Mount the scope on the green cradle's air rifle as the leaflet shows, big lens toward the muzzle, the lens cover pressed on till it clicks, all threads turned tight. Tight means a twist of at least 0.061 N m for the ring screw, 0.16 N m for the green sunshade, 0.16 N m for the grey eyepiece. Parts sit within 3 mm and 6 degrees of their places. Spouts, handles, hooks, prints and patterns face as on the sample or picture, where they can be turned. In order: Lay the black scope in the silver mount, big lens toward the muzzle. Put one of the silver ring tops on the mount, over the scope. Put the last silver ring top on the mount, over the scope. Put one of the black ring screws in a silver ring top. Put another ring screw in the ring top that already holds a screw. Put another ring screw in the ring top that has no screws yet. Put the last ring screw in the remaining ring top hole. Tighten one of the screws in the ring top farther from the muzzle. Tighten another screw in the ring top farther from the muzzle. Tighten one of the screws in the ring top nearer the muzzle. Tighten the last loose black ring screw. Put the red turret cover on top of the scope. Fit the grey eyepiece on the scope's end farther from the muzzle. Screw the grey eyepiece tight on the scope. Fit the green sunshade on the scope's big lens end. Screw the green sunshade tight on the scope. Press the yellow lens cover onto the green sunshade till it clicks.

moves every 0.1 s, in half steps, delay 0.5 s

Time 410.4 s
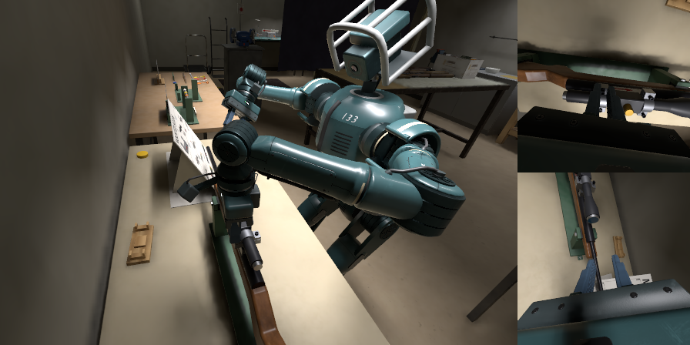C533 R485585423470569434424441473030e494576528 L496602339501600500458500591012e569558323

L497500505500598500500
L497500507500604500500
L499500506500604500500
L499500506500588500510e494496503
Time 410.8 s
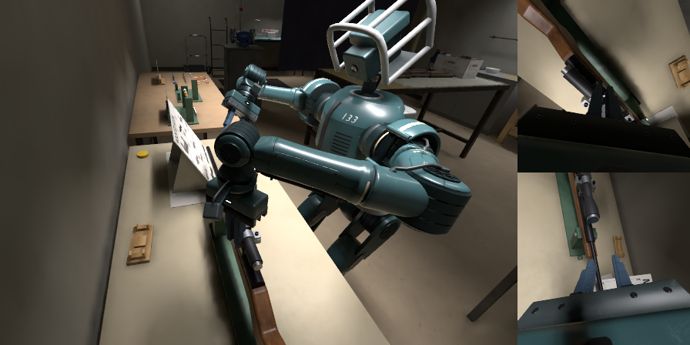C533 R485585423469569434424441473030e494576528 L497602338500600499419500559007e570556322

L500500502500514500506
L501498496500438500500
L501500494500404500500
L503500493500396500500
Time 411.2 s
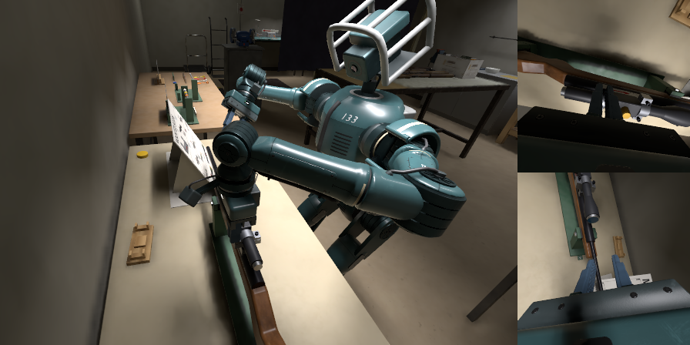C533 R485585423469569434424441473030e494576528 L496602339500600500483500599006e569558322

L503500495500398500500
L504500497500412500488
L500500500500484500500
L496500503500562500500
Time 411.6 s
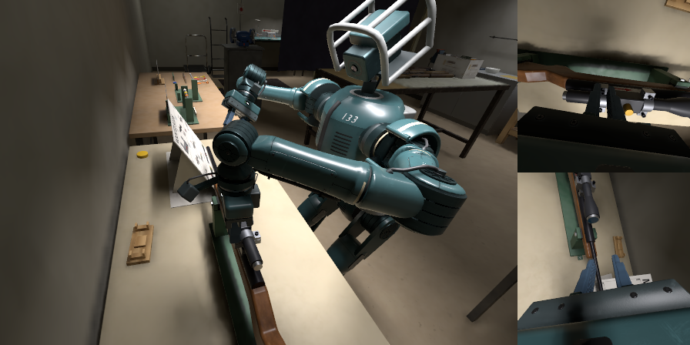C533 R485585423469569434424441473030e494576528 L496602339500600500458500591012e569557323

L497500505500596500500e494498503
L497500507500602500500
L499500506500604500500
L499500506502590500510
